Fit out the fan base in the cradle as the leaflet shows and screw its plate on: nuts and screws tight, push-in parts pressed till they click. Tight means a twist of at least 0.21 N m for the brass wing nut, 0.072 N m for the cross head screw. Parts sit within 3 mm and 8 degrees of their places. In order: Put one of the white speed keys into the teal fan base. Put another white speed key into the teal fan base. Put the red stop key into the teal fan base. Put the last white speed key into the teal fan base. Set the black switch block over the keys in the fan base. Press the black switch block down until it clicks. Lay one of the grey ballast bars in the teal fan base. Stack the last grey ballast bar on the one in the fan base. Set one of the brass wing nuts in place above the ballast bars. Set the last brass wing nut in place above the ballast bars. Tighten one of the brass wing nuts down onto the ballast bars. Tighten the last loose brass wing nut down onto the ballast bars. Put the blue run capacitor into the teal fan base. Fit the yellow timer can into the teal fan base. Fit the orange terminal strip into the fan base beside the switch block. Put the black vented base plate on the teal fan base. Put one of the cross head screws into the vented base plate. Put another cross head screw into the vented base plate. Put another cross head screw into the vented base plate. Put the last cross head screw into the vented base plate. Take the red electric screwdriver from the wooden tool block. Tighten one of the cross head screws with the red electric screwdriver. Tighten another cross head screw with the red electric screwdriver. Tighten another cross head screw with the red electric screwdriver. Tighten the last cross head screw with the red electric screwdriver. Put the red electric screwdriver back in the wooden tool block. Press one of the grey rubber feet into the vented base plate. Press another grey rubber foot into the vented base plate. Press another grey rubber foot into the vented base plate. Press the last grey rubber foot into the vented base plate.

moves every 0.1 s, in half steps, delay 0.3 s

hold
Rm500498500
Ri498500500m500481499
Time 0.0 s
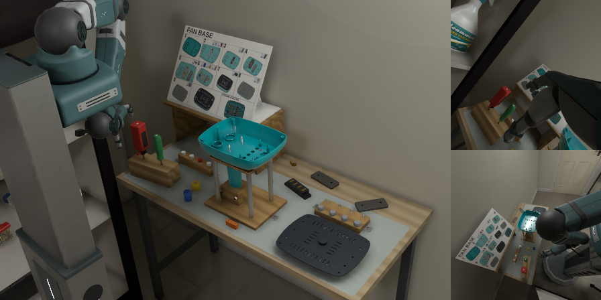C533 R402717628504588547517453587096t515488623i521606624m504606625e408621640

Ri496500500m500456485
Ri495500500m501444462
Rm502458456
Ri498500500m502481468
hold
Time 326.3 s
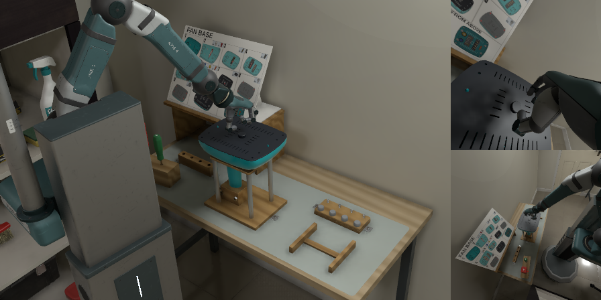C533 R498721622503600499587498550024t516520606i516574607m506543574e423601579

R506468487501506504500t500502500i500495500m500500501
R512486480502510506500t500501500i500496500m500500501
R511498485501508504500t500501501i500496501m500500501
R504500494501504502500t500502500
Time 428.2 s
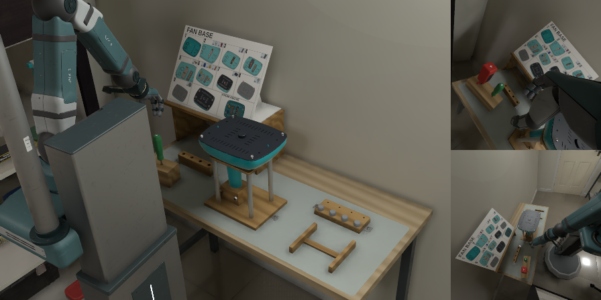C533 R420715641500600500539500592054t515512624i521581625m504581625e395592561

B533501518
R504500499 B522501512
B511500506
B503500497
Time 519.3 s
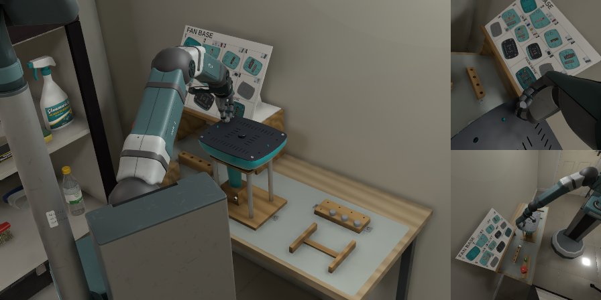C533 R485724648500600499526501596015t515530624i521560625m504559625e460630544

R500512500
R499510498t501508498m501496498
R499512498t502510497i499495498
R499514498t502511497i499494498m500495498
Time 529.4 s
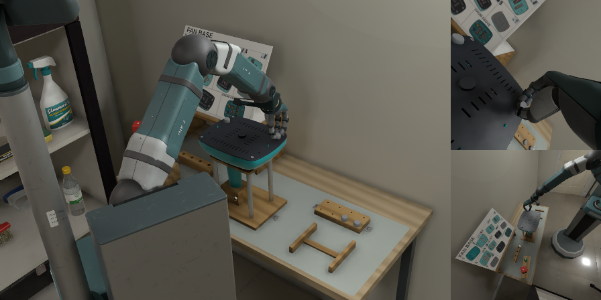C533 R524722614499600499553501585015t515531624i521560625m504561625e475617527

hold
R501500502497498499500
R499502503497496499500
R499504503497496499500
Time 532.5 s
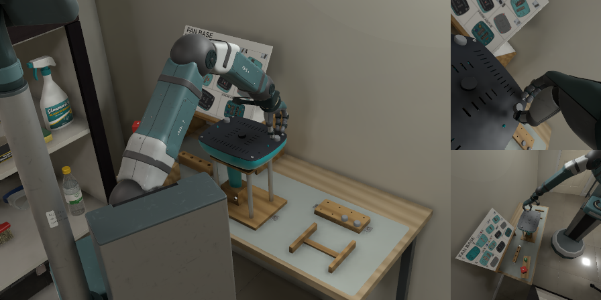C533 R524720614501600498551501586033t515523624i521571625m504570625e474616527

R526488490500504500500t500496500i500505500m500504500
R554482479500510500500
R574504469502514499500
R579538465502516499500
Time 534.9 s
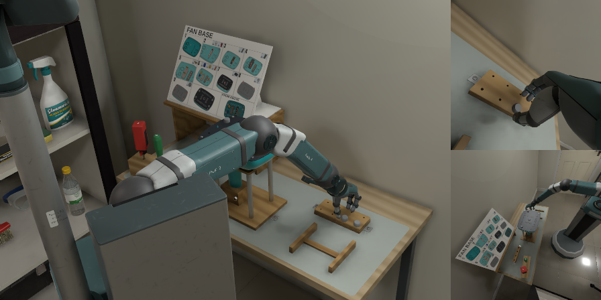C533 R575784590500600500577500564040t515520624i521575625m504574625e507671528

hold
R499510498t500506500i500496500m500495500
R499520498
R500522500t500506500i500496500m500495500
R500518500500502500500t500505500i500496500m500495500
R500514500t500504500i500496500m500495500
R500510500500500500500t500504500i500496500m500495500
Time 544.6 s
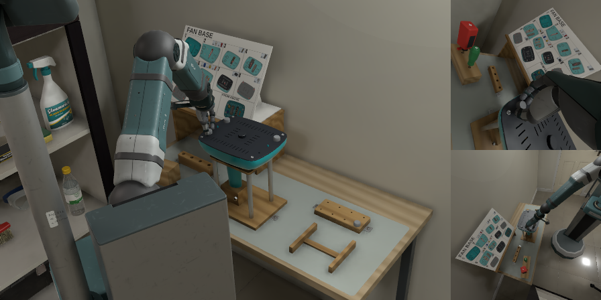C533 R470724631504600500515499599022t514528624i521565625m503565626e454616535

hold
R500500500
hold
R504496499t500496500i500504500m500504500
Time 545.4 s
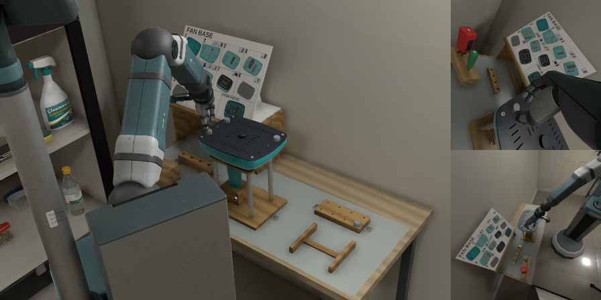C533 R470718630504600500515499599035t515522624i521572625m504572625e453613532

R602480460498522501500
R606488458498522501500
R608494458500522500500
R608500458500522500500
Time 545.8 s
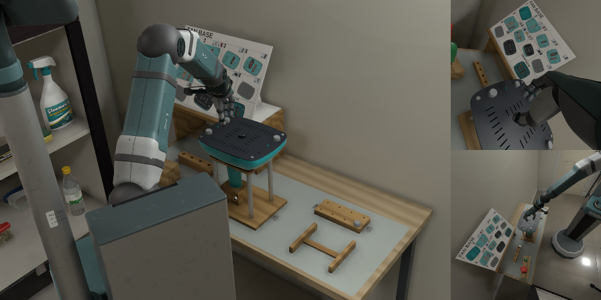C533 R488711624503600499528500596039t515519624i521574625m504574625e458609527

R605510457500520500500
R605520457500520500500
R604530457500520500500
R602540458500520500500
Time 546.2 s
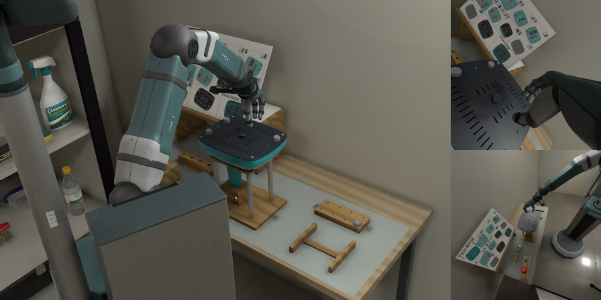C533 R510710615502600499543500591040t515519624i521574625m504574625e465609523

R597548458500518500500
R592556460500518500500
R588562461502518499500
R585568460502516499500
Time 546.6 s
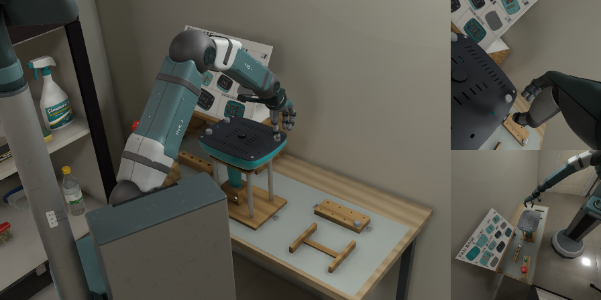C533 R531717607501600498555501583040t515519624i521574625m504574625e474613522

R583570461502516499500
R580570462500516500500
R579572465500514500500
R577576466502514499500
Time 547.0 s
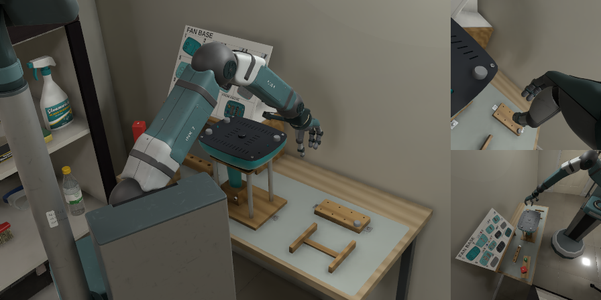C533 R549731599501600499565500576040t515519624i521574625m504574625e485621524

R574580465502514499500
R570582466502512499500
R565584468502512499500
R557590471502510499500
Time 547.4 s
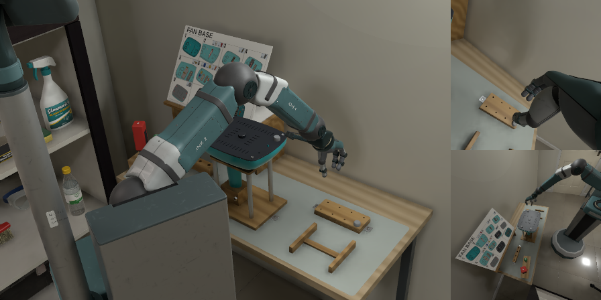C533 R565747592500600499573501568040t515519624i521574625m504574625e496634525

R550598474502508499500
R540600480501506497500
R528594485501504497500
R516578492
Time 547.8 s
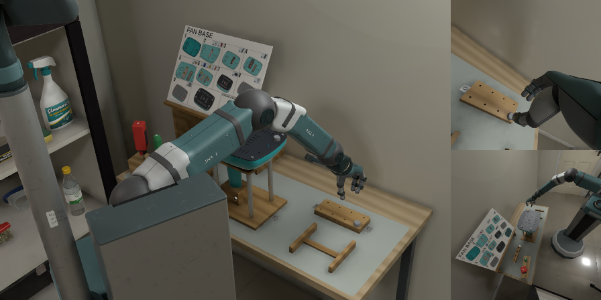C533 R579768585499600500579501561040t515519624i521574625m504574625e507656524

R507546495500502500500
hold
hold
R500498500
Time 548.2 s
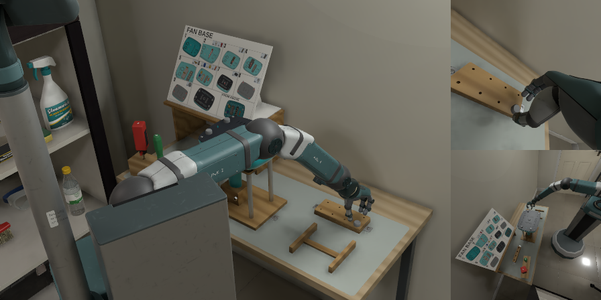C533 R583784583500600500580500559040t515519624i521574625m504574625e510670524

hold
hold
R500500500
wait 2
R500510500t500505500i500496500m500496500
R500520500499498498500
R500524500t500505500m500496500
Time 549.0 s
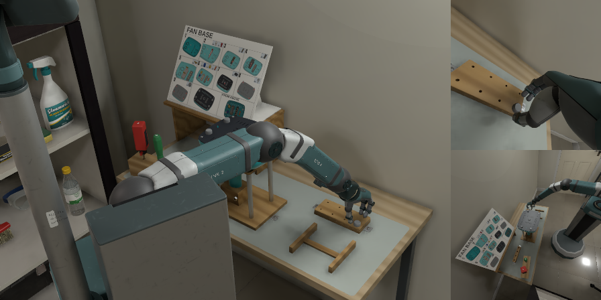C533 R584784583500600500581500559040t515519624i521574625m504574625e510673524

R500520500t500504500i500496500m500496500
R500512500t500504500m500496500
R500510500i500496500m500496500
Rt500504500i500496500m500496500
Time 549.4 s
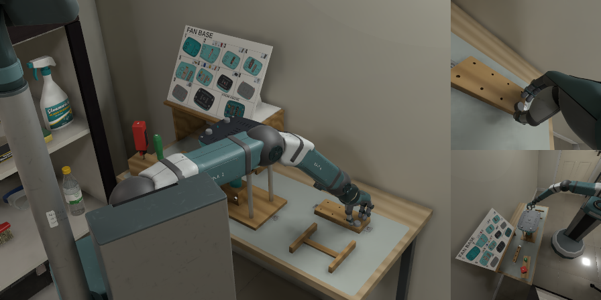C533 R584788583500600500580500560031t515524624i521570625m504570625e510676524

Rt500504500i500496500m500496500
Rt500504500i500496500m500496500
Rt500504500i500496500m500496500
Rt500499500i500496500m500496500
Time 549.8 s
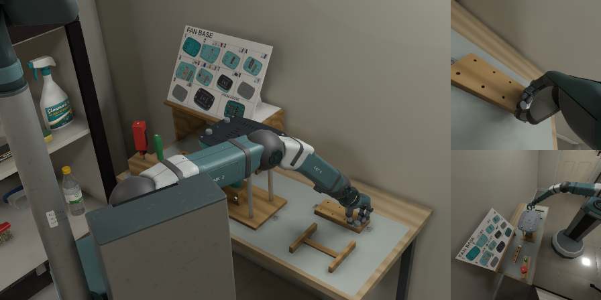C533 R584790583500600500580500560023t515528624i521566625m504565625e510678524

Ri500496500m500501500
Rt500503499i500499500m499500500
Rt500509498i499498499m500499499
Rt501514497i499495498m500496499
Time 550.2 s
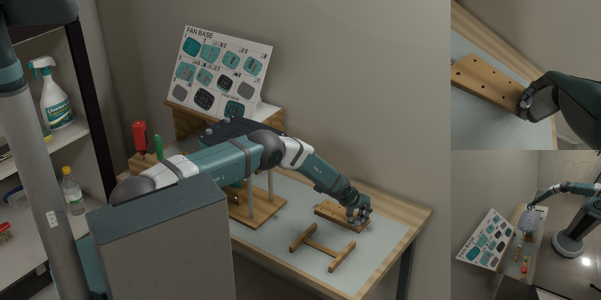C533 R584790583500600500580500560018t515529625i522562625m504561625e510678524

Rt501511497
hold
Rt501510497i500493498
Rt500507498i500495498
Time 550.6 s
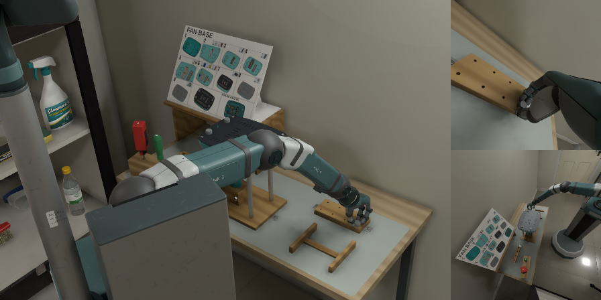C533 R584790583500600500580500560015t515532624i521562625m504562625e510678524

Rm500497499
hold
hold
R500494500500502500500
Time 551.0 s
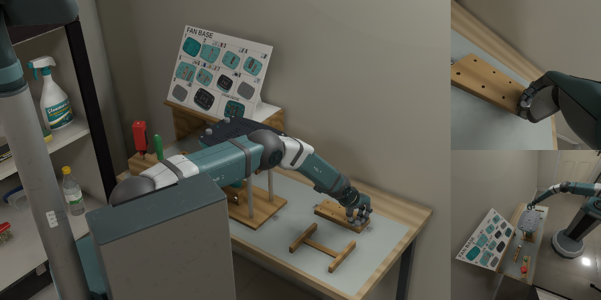C533 R584790583500600500580500560015t515532624i521561625m504562625e510678524

R500486500
R500478500
R498474501500500500500
R494464502
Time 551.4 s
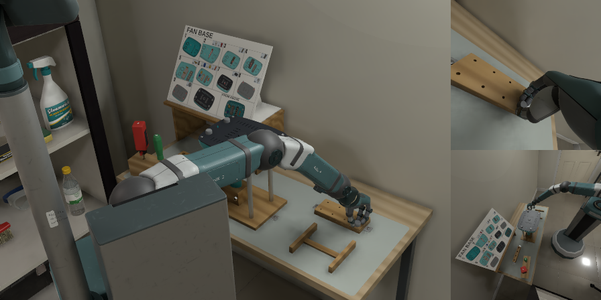C533 R584789583500600500580500559015t515531624i521561625m504562625e510678524

R486452503
R475432508500498500500
R465418509498496501500
R453412512498494501500t501509498
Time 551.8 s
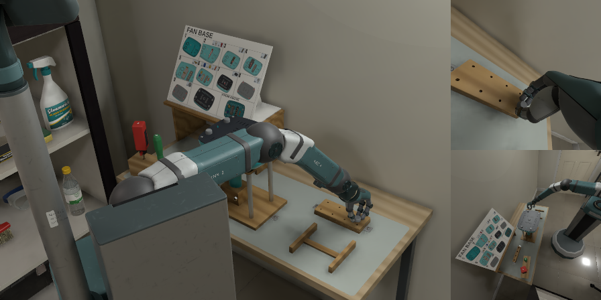C533 R583784583500600500581500559015t515531624i521561625m504562625e510672524

R443414514498492501500t501510497m500496498
R435418515498492501500t501511497i499494498
R429422515499490503500
R425426517499490503500
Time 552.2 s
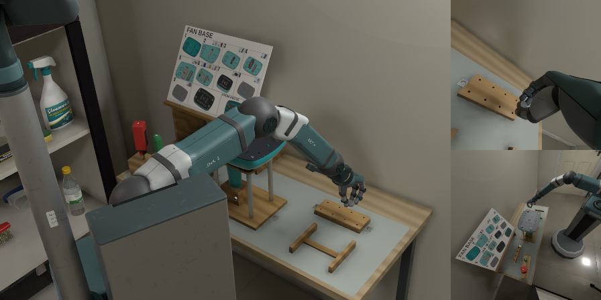C533 R576768585500600501579499562015t515531624i521561625m504562625e506654525

R423428517498490501500
R423428517500488500500
R421428518500488500500
R420430516499488503500
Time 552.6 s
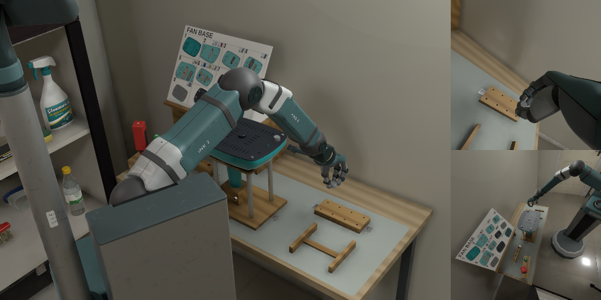C533 R562751588500600500574500567015t516532624i521561625m504561625e498635524

R419432517499488503500
R417436518498486501500
R414438516500486500500
R411442515500486500500
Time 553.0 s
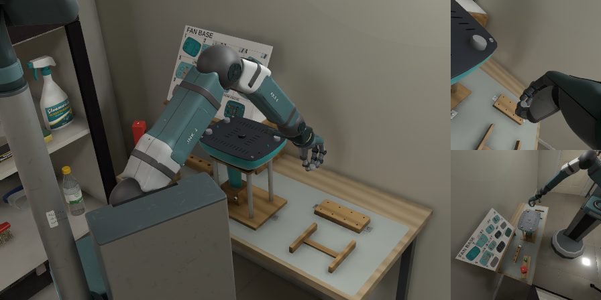C533 R546736590500600501569499573015t516532624i521561625m504561625e487620522

R410446516499486503500
R406462518499484503500
R407482519498484501500
R430512514498488501500
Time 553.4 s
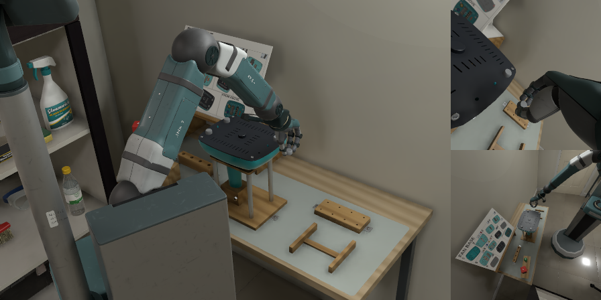C533 R529722593501600501561499579015t516532624i521561625m504561625e475609517

R461532511500492500500
R483528507t499509498i500495499
Rt499507498i500496499m501497499
hold
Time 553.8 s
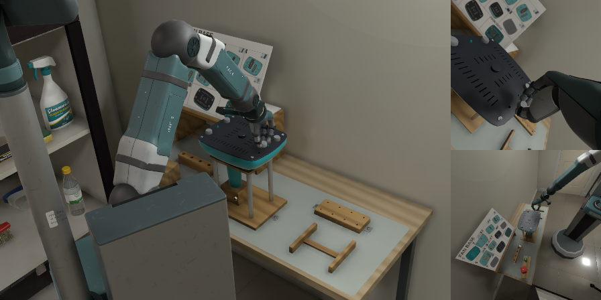C533 R511719596500600500552500585015t516532624i521561625m504561625e467604516

hold
hold
hold
hold
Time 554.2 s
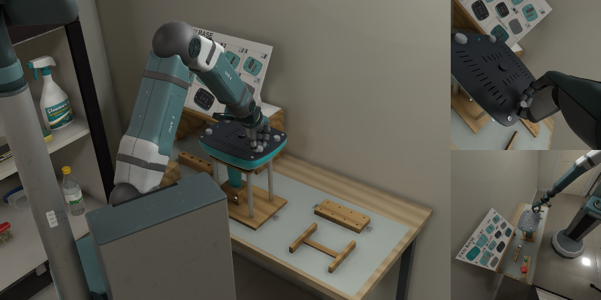C533 R509722597500600501551499586015t515531624i521562625m504562625e467606518

R498500501497496499500t500508498i500495499
R496500501497494497500
R496502501497496499500t500509498
R498504501
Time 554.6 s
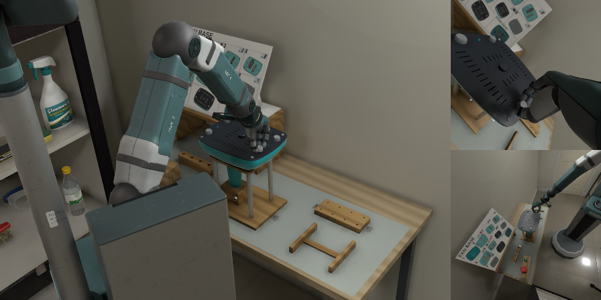C533 R509722597500600500550500586015t515531624i521561625m504562625e467606518

R500506500
R500508500
hold
hold
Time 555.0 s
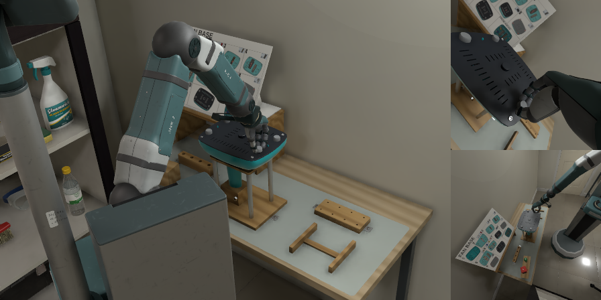C533 R509723597501600499548501588015t515532624i521561625m504562625e467606518

hold
R500506500
R500510500
R500512500
R499510498
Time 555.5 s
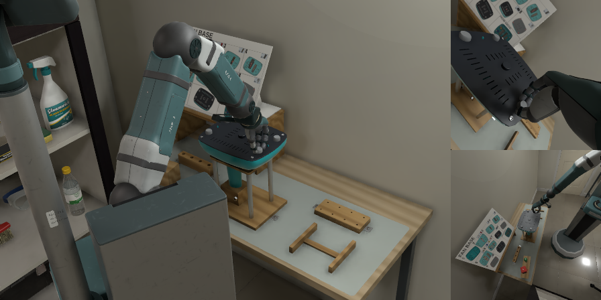C533 R509724597501600499548501588015t515532624i521561625m504562625e467606518

R499512498t501510497i500495498m500496498
R500514500t501511497i499494498m500495498
hold
hold
R500508500t501505499i500497499m500498499
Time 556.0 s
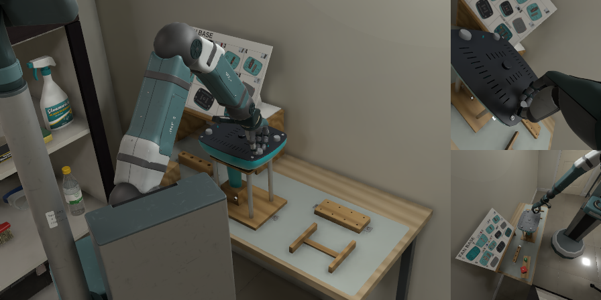C533 R509725597501600499548500588015t515532624i521561625m504562625e468607519

R500502500t501500500i501500500m501500500
R500500500t500498500i501502500m500502500
R500498500t500496500i500505500m500504500
R500494500t500493500i500508500m500507500
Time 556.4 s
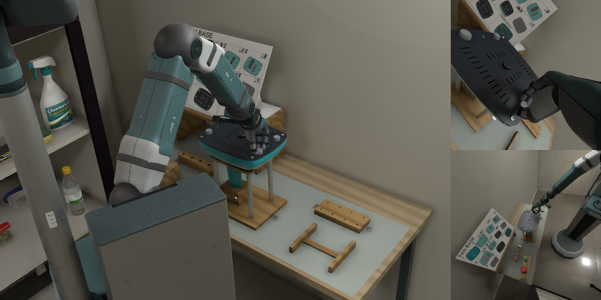C533 R509725597501600499548501588015t515532624i521561625m504562625e468607519

R500486500m500506500
R502474499i500504500
R500466500
R500476500
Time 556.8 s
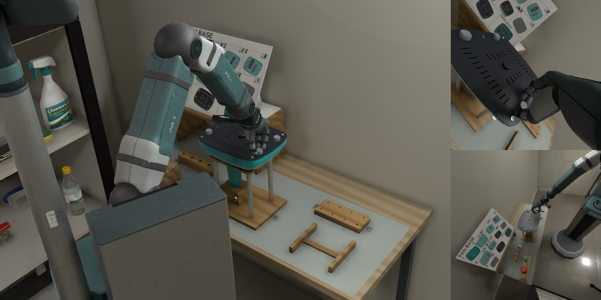C533 R509724597501600499548501588026t515526624i522567625m504568625e467606518

hold
R500498500
hold
R499494498t500494500i499507500m500506500
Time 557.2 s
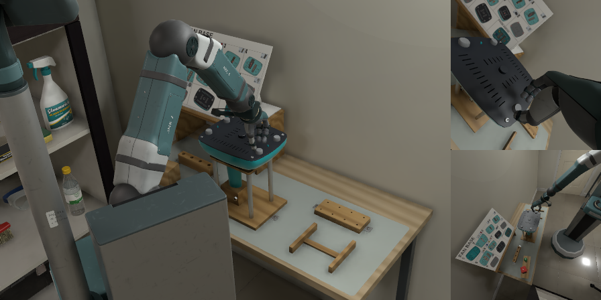C533 R508719597501600499548501588031t515524624i522569625m504570625e466604516

R494472491t500482500i499519500m500517500
R489448477500502500500t500471500i500529500m500523501
R474444450501502502500t501471499i500529499m500528500
R462454429m500522499
